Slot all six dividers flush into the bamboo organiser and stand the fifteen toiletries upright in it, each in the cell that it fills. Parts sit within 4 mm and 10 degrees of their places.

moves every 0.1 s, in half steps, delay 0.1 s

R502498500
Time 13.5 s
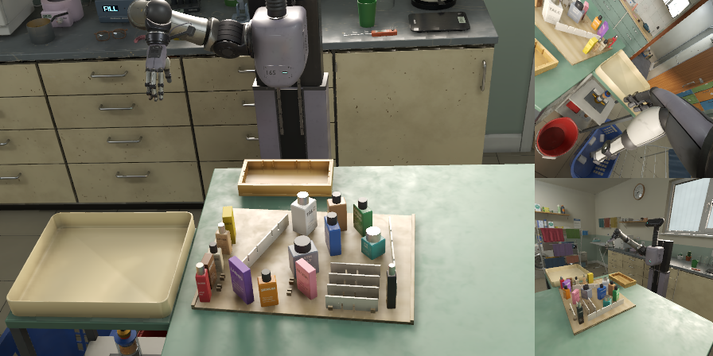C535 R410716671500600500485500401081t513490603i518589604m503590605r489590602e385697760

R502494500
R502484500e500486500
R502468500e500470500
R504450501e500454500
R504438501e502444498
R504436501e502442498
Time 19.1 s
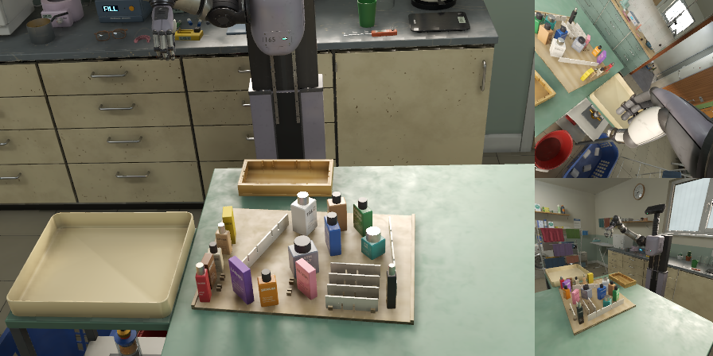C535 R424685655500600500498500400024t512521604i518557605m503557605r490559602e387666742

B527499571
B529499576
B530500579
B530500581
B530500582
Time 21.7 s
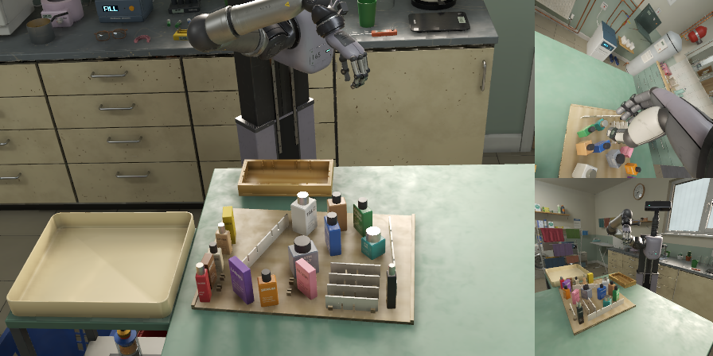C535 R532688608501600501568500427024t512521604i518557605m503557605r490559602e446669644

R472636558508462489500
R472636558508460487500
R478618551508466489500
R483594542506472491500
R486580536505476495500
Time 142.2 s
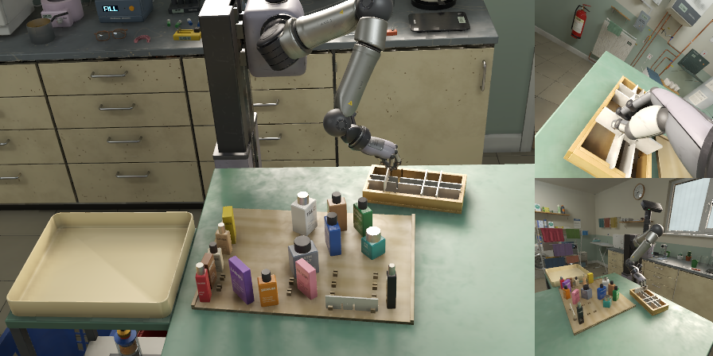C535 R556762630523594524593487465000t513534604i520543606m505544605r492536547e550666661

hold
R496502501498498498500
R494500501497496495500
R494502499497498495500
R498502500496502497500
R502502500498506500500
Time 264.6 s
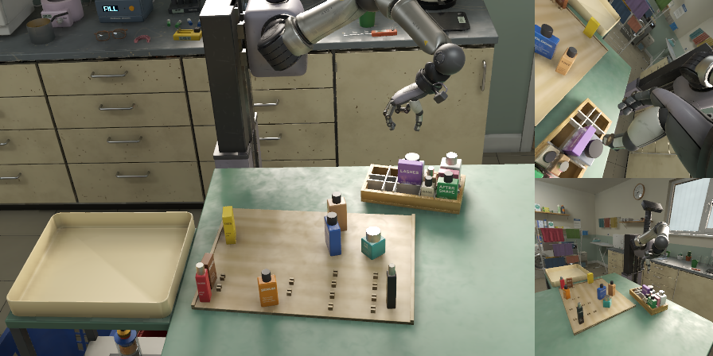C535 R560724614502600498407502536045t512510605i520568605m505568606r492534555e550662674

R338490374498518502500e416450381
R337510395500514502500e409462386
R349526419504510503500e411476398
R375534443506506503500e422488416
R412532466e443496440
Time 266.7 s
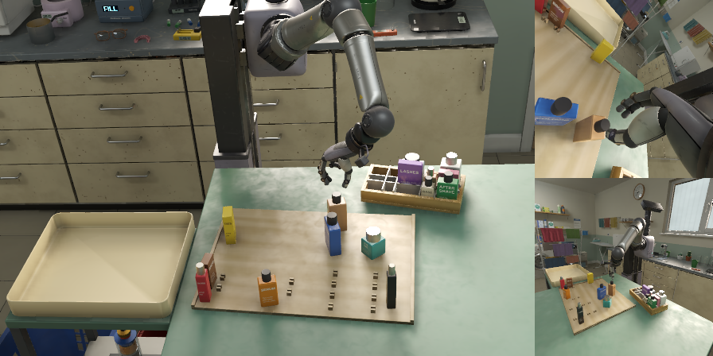C535 R519742586499600500412500548030t513518605i520561605m505561606r492534555e528657638

hold
hold
hold
R500498500
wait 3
R500520502
R499542504
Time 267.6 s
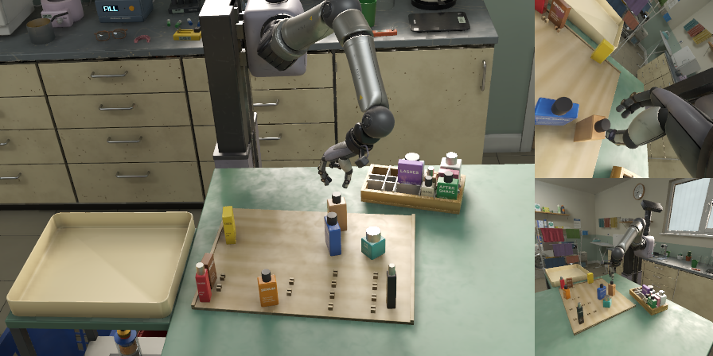C535 R519742586500600500412500548030t513518605i520561605m505561606r492534555e528657638

R500556502
R500554502
R500538502
hold
hold
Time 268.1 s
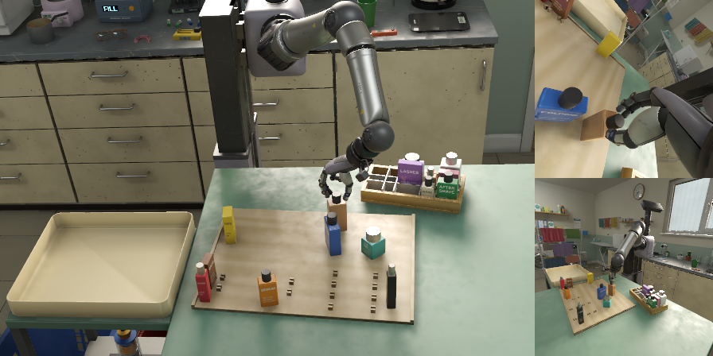C535 R519751586499600500412499548030t513518605i520561605m505561606r492534555e530663635

hold
hold
Rt500505500i500495500m500494500
hold
Rt500505500i500495500m500494500
Rt500505500i500495500m500494500
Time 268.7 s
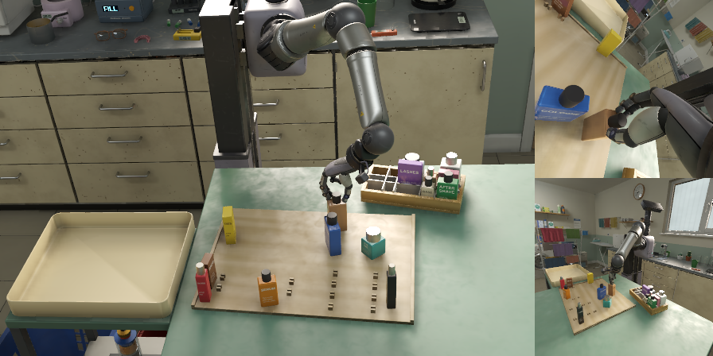C535 R519752586499600500412500548023t513521605i520557605m505557606r492534555e530663635

Rt500504500i500495500m500494500
Rt500500499i500495500m500499499
Rt500503499i500499500m500497499
Rt500507498i499499499m500497498r500500499
Rr500500498
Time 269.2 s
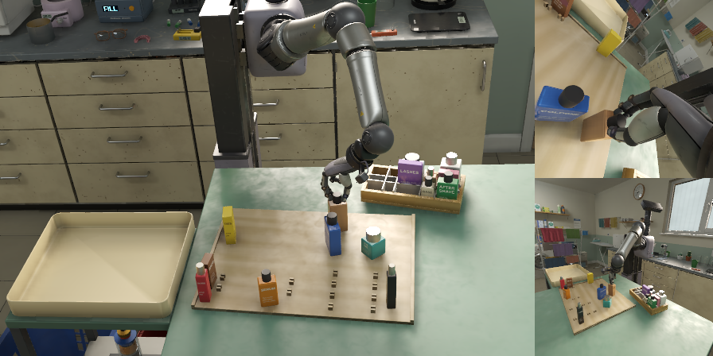C535 R519752586500600500412500548017t513523605i520552606m505553606r492534555e530663635

Rr500500497
Rt500505499
hold
Rr500501499
hold
R500486502e490492498
R500464502
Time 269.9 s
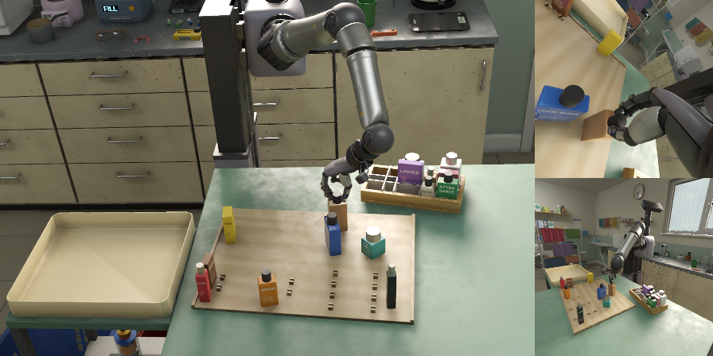C535 R519752586499600500412500548017t513524604i520553605m505553605r492535552e530663635

R500438502
R499418504
R499404504
R499400504
R500398502
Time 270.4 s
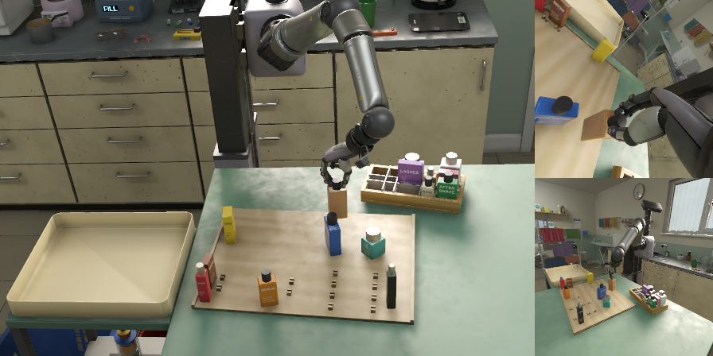C535 R519740586500600500412500547017t513524604i520553605m505553605r492535551e528657638

R500400502e480462523
R509404508500496500500
R522410516500488500500
R544426527500478500500
R570452544500464500500
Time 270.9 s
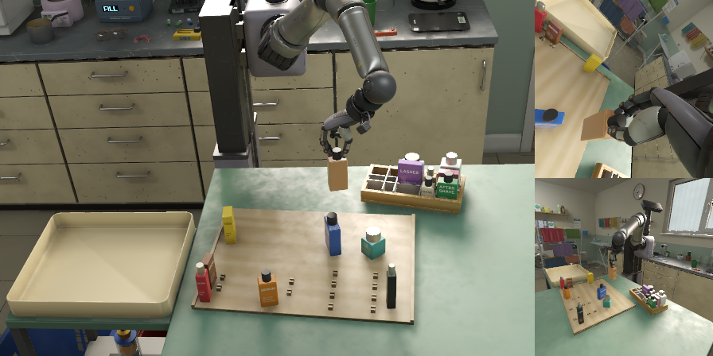C535 R521719587500600500411500545017t513524604i520553605m505553605r492535551e525648645

R598478558500450500500
R620492572500440500500e535488571
R635498581500432500500e535494573
R640498584500430500500e535498573
R638498583500428500500e534504568
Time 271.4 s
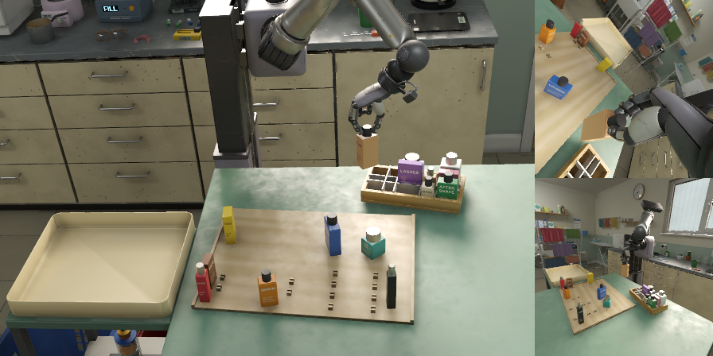C535 R541714599500600500401500511017t513524604i520553605m505553605r492535551e530644659

R636498583500430500500
R627498577502434500500
R612498569502442498500
R594506558502452498500
R581520550500458498500
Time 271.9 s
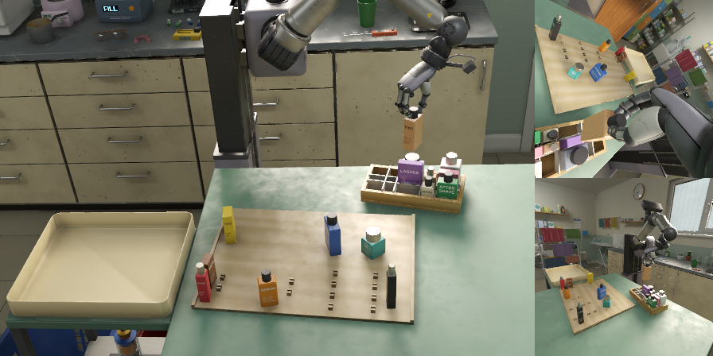C535 R570714615499600500408499462017t513524604i520553605m505553605r492535551e538646673

R563544539500468498500
R540568527500478500500
R520588515
R505600507e530536493
R500598502e526536488
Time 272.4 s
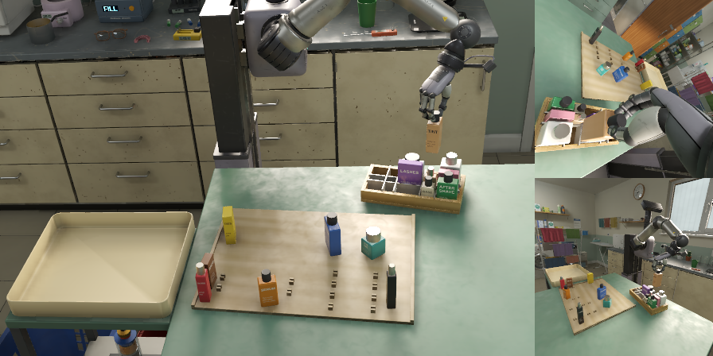C535 R583724623499600500419499442017t513524604i520553605m505553605r492535551e544652677

R498582502
R498556502
R497528504
hold
hold
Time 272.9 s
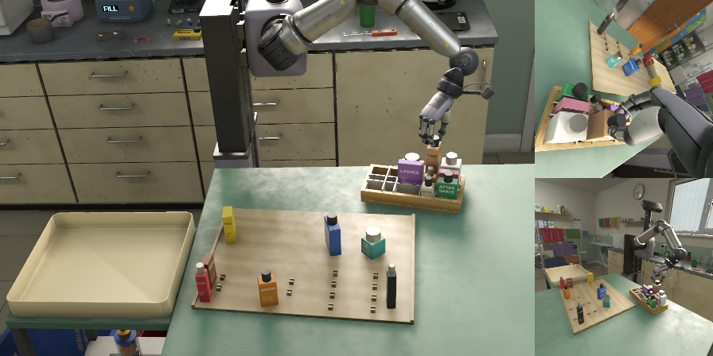C535 R583740623499600500419500442017t513524604i520553605m505553605r492535551e548659675

hold
hold
hold
hold
hold
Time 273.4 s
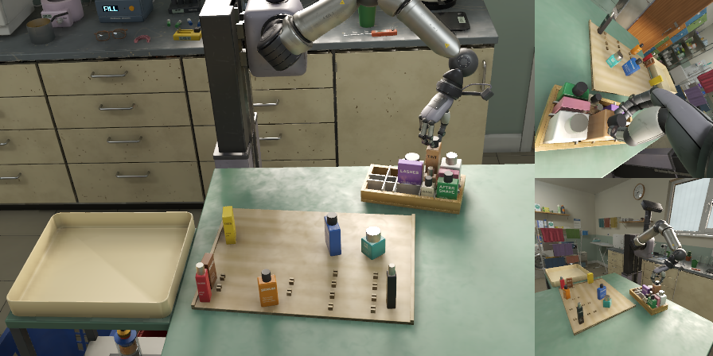C535 R583741623499600500419500442017t513524604i520553605m505553605r492535551e548659675

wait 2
R496500501498494500500
R496504501498492500500
R496510501498492500500
R497514504
R499520504
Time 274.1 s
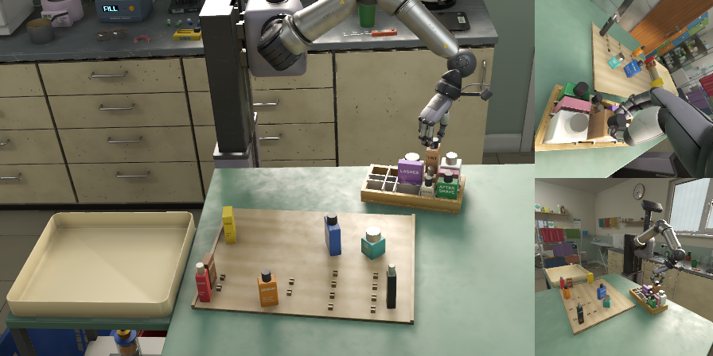C535 R582742623500600499421499439017t513524604i520553605m505553605r492535551e548658675

R499520504
R500514502
R498506502500500500500
hold
hold
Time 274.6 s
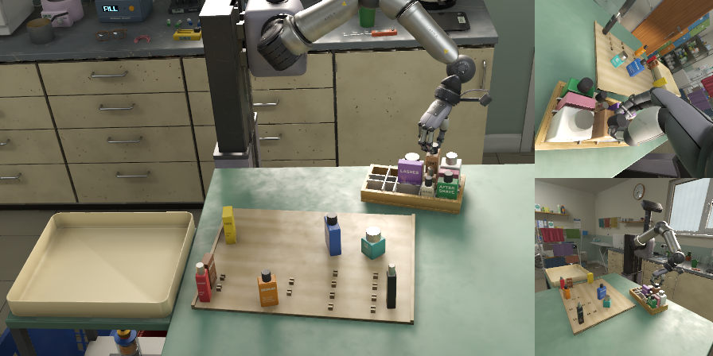C535 R582746623499600499421499438017t513524604i520553605m505553605r492535551e550660675

hold
R500510502
R499522504
R499530504
R499530504
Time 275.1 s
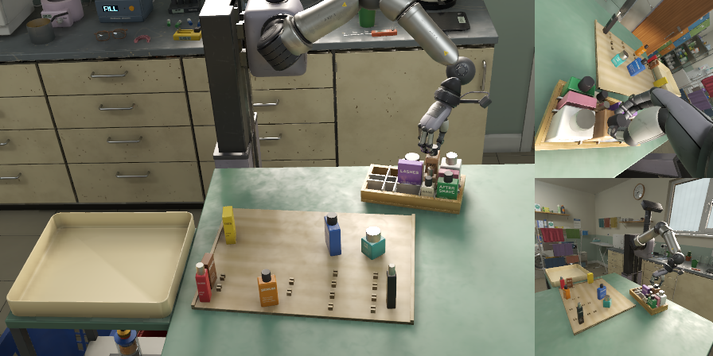C535 R582747623499600500421499438017t513524604i520553605m505553605r492535551e550662675

R498520502
hold
R498500502500500500500
hold
hold
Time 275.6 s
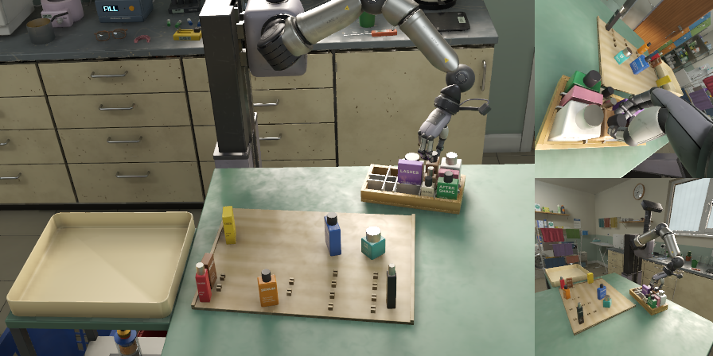C535 R582752623499600500421499438017t513524604i520553605m505553605r492535551e552664675

Rt499504500m500498500
Rt500501500i500499500m500499500
Rt500499500i500501500m500501500
Rt500498500i500502500m500502500
Rt500497500i500504500m500503500
Rt500496500i500505500m500504500
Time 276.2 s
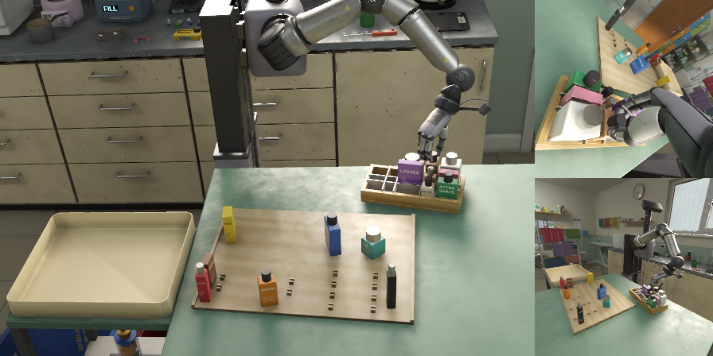C535 R582752623499600500421499438020t512522605i520555605m505555606r492535551e552664675

Rm500505500r500499502
Rr500499503
Ri500501500m500502499
Rr500500502
R498496502
R498478502
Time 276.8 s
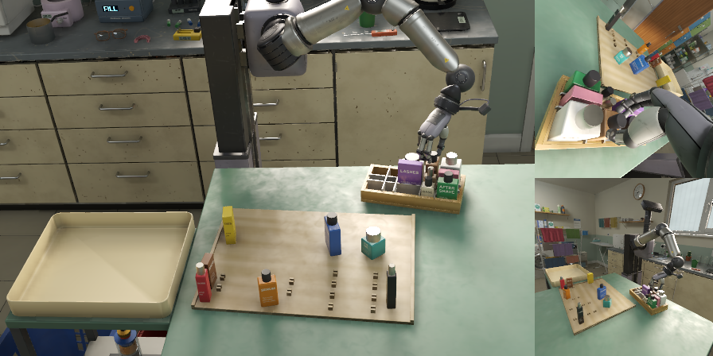C535 R582752623499600500421499438029t512519605i520560605m505560605r492534554e552664675

R496456501
R488432496500494500500
R474424488502488502500
R450436474504478503500e456438497
R426460460505466505500e451438490
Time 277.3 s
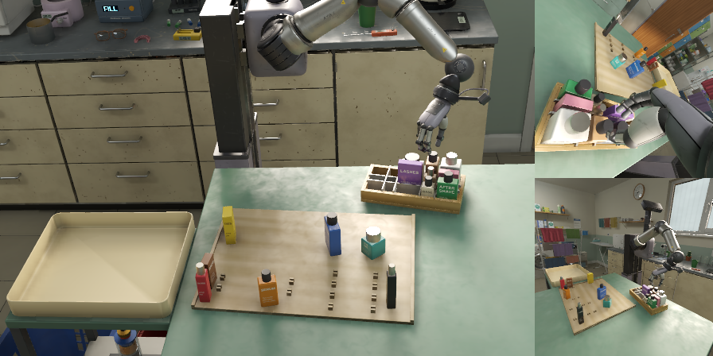C535 R581743622499600500423499436029t512519605i520560605m505560605r492534555e548658676

R396482443505454507500e444438483
R377492431507444509500
R364496427506438511500
R360498425506436511500
R360500425504436513500
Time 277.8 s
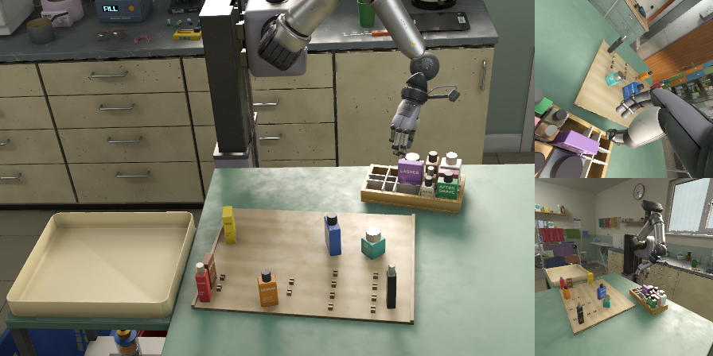C535 R560738609493600503448499414029t512519605i520560605m505560605r492534555e536645672

R362500425504436513500
R362500425502436514500
R362498427502434514500
R362500427500436514500
R362500427500436512500e528538450
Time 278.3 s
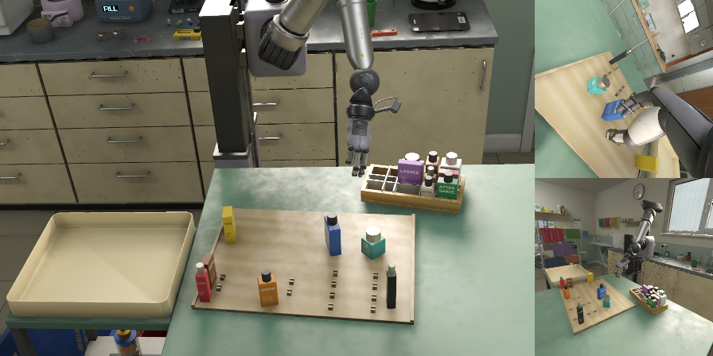C535 R529738592483598500494499400029t512519605i520560605m505560605r492534555e527640666

R362498427498436512500e534554430
R362496427496436512500e509552406
R360494425494434513500
R359494422492434513500
R358496424490434511500
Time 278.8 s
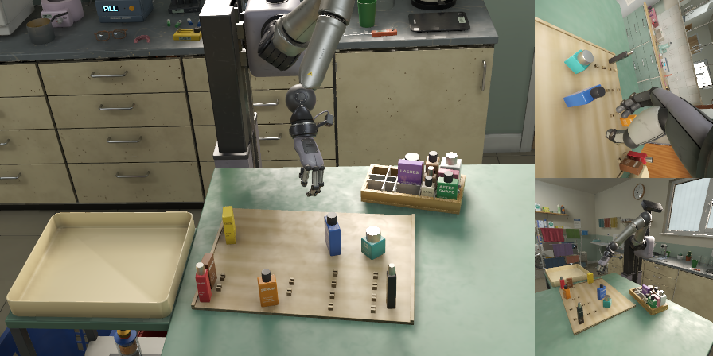C535 R500738576476597489541500409029t512519605i520560605m505560605r492534555e529648649

R358498426490436511500
R360500427490436511500
R360500429488436510500
R369500434489440508500e390596413
R380502440491446507500e401614425
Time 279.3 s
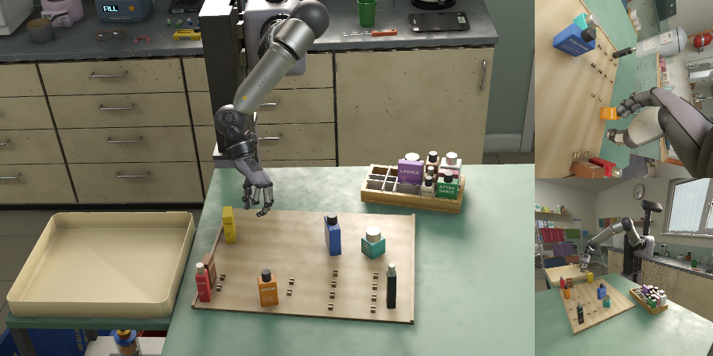C535 R469737558478593472579500438029t512519605i520560605m505560605r492534555e507659625

R397504447491452505500e411630439
R414510454491458505500e414632456
R435534465493466503500e419626473
R453556476496476501500e429612486
R474562488496486499500e448580496
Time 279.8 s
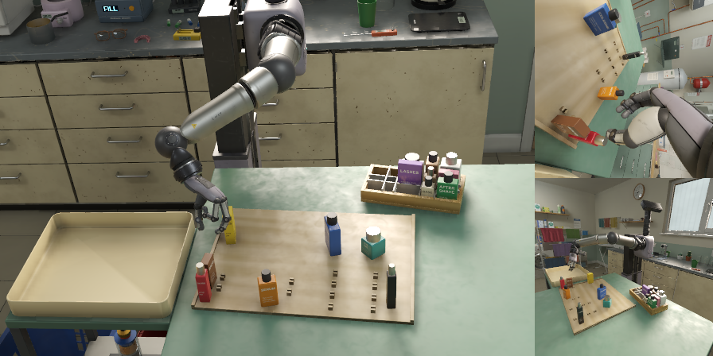C535 R447739546487591460595500469029t512519605i520560605m505560605r492534555e487684613

R488552496
R498530500
hold
hold
hold
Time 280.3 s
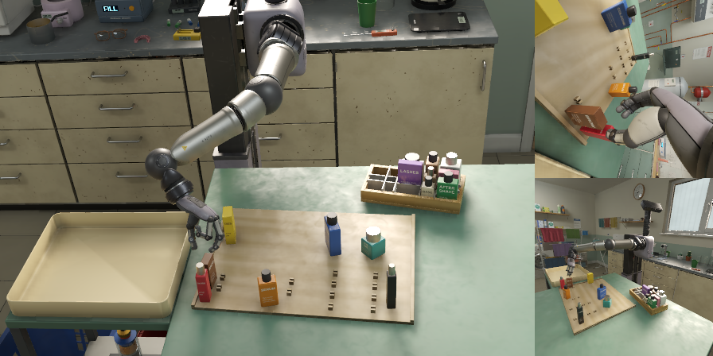C535 R444749544490590458597500475029t512519605i520560605m505560605r492534555e480695612

hold
hold
R504498503
R506498503
hold
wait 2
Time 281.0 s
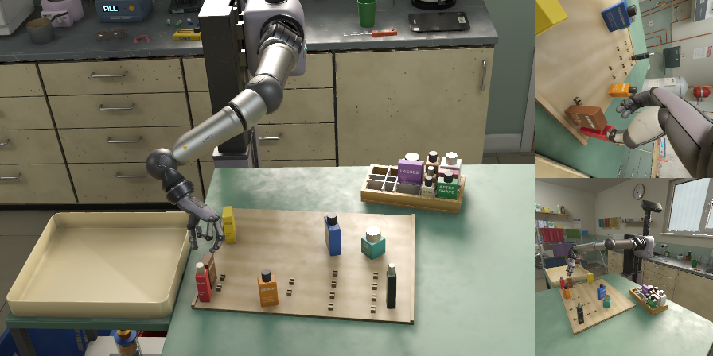C535 R444749544489590458597500475029t512519605i520560605m505560605r492534555e481695612

R502520502
R502542500500498500500
R502558502
R502556500
R502538502
hold
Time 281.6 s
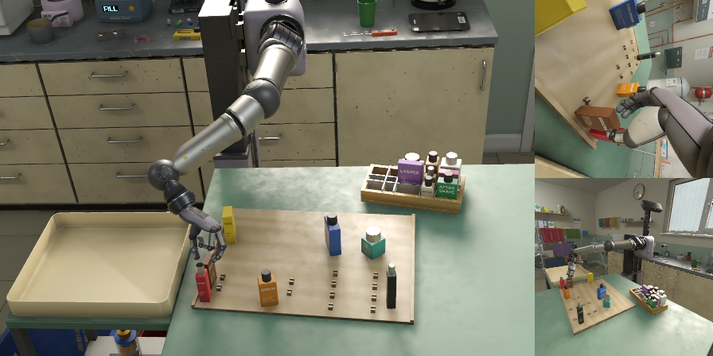C535 R444758544490590458597499476029t512519605i520560605m505560605r492534555e478698612

hold
hold
Rt500505500i500496500m500496500
Rt500506500i500495500
Rt500506500i500495500m500496500
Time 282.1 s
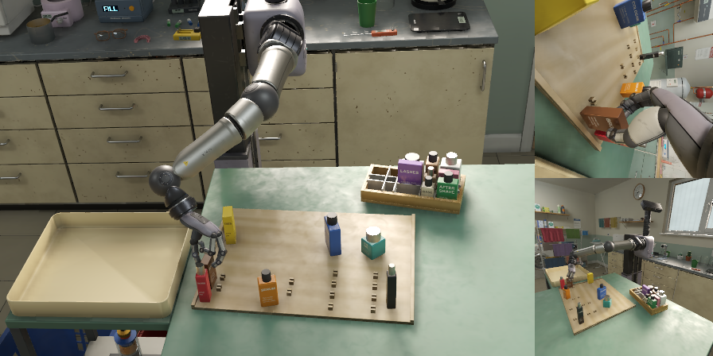C535 R444760544490590458597499476024t512521605i520558605m505558605r492534555e478699612

Rt500505500i500495500m500495500
Rt500505500i500495500
Rt500501500i500499500m500495500
Rt501505498i500498499m500499499
Rt501507498r500500498
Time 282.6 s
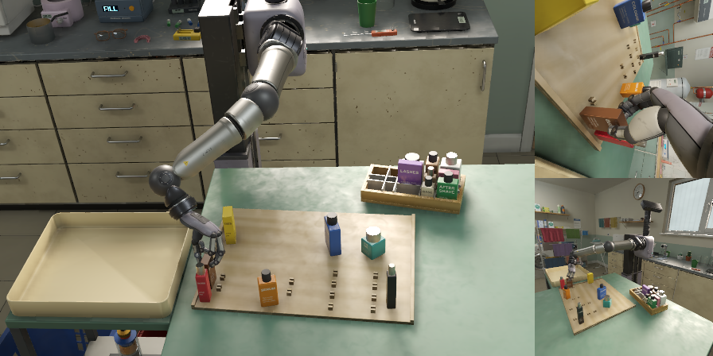C535 R444760544490590458597499476017t512524605i520553606m505553606r492534555e478699612

Rt501508498i500496499m500498499
Rr500500497
hold
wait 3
R504494503
R503478505
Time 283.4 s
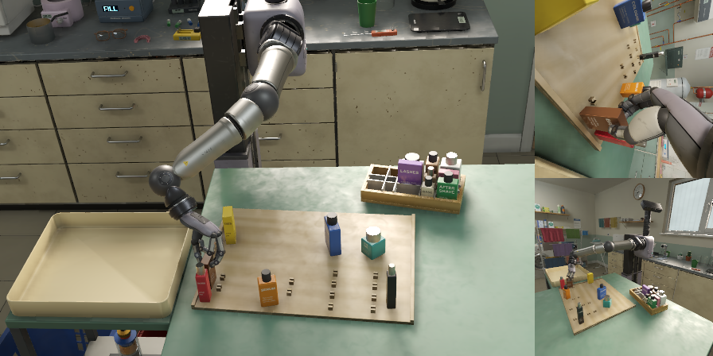C535 R444760544490590458597499476016t513525605i521553606m505554605r492534552e478699612

R507456507500498502500
R523428520500490502500
R547406536500482500500
R576408559500470500500
R599424579502460500500
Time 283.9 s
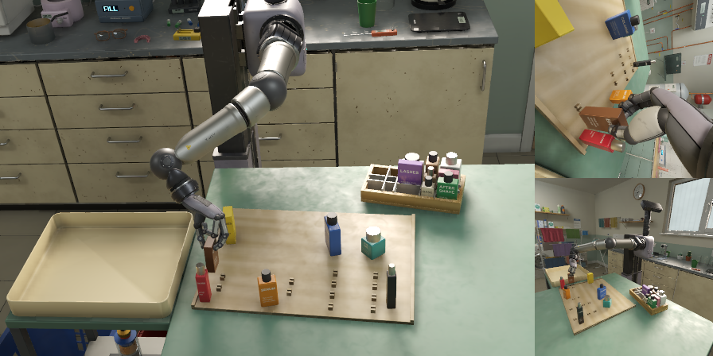C535 R448748547492590457598500482016t513525605i521553606m505554605r492534552e483692612

R616450594502452500500
R624470599502448500500
R625484601502446500500
R627492602502446500500
R627496602502446498500
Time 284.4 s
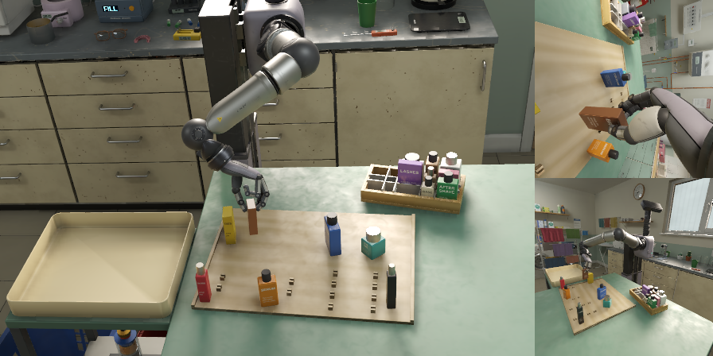C535 R473739566507590457599501516016t513525605i521553606m505554605r492534552e503675616

R627500602502446498500e583456550
R625500601502444500500e580458556
R625500601500444500500
R626498599500446500500
R626500599502446500500
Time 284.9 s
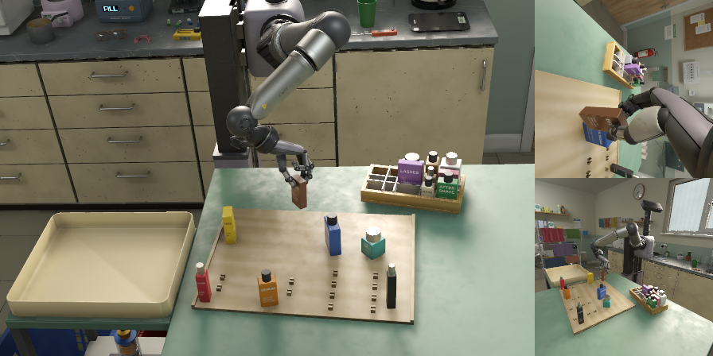C535 R500739588523590463585501553016t513525605i521553606m505554605r492534552e521665628

R624500599502446500500
R626502599502446500500
R626504597500446498500
R626510595500446498500
R621520593500448500500
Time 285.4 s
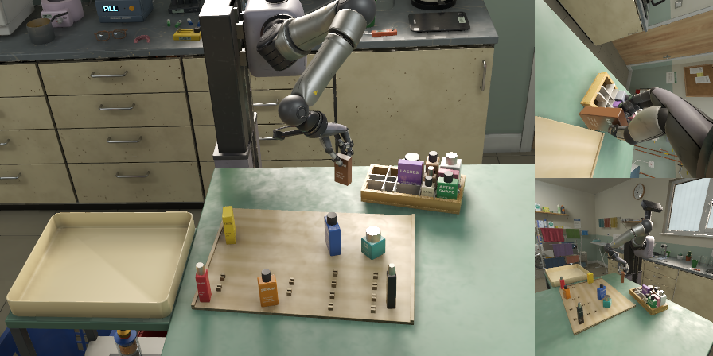C535 R527740608535590475558500582016t513525605i521553606m505554605r492534552e538660646

R609530589500452500500
R583542572502464500500
R555546549502476498500
R526534527500488498500
R510518512
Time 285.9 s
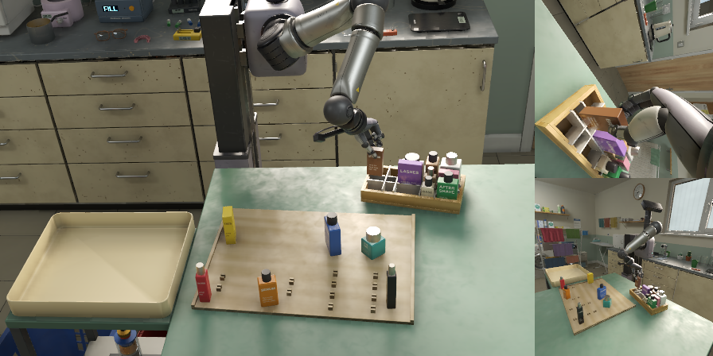C535 R547747624541590486532500595016t513525605i521553606m505554605r492534552e547662660

hold
R500500502500500500500
R498498502
hold
R498500500502502498500
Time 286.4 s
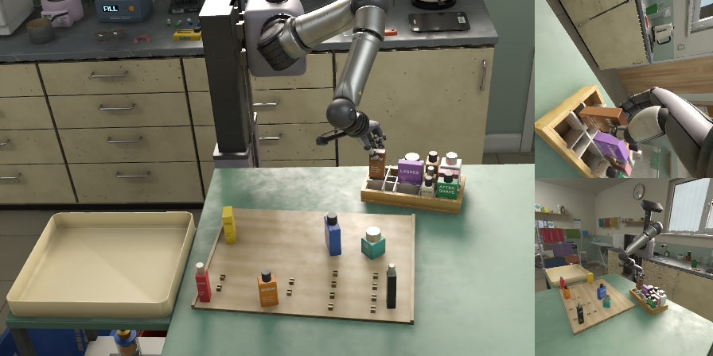C535 R547749625541590487531500595016t513525605i521553606m505554605r492534552e547663660

R500502500505504497500
R500508500505506497500
R500512502
R500518502
R500520502
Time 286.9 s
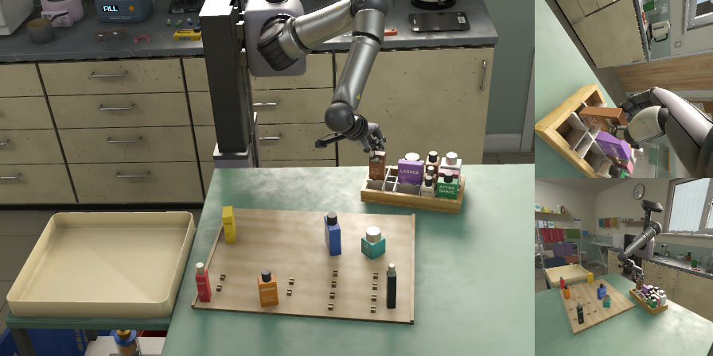C535 R547751625542590488534497594016t513525605i521553606m505554605r492534552e547663658

R500518502
hold
hold
hold
hold
hold
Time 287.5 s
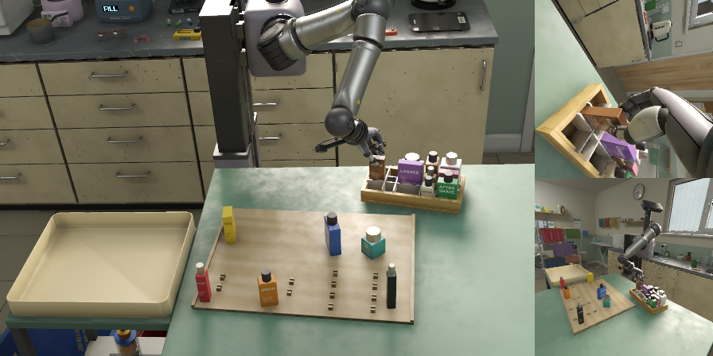C535 R547754625542590488534497594016t513525605i521553606m505554605r492534552e547665657

hold
R498500502
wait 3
R498512502
R498524502
R498532502
R500530502
R500520502
